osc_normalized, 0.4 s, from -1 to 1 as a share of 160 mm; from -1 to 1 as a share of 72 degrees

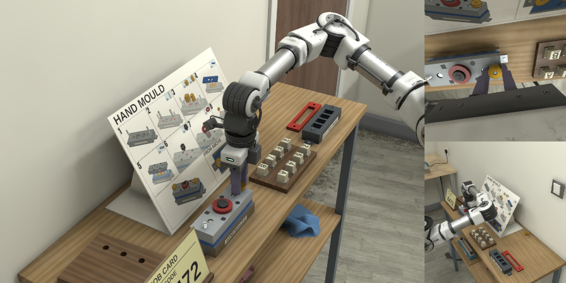R 595 296 76, 0 0 -100, 20 -98 0, 27. Camera 8 1189 894, 50 -67 -55, -81 -59 -1

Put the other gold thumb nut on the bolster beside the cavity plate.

[0.000, 0.000, 0.000, 0.000, 0.000, 0.000, 0.24]
